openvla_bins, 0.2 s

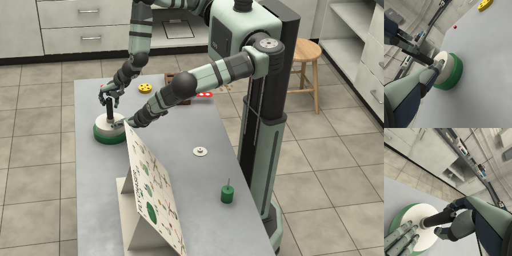R -322 -94 1972, -2 79 62, -93 -25 28, 36, tips 13 15 104, 20 63 105, 5 64 105, -8 34 55. L -232 29 1976, -9 77 63, 81 42 -41, 25, tips 47 -87 62, 23 -120 81, 3 -129 86, -15 -122 82. Base. Camera 1292, 4 -79 -61

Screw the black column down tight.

127 128 128 131 64 78 116 128 128 128 128 128 128 128 128 128 128 128 128 128 128 128 128 128 128 31 128 128 128 128 128 128 127 127 128 128 128 128 128 128 128
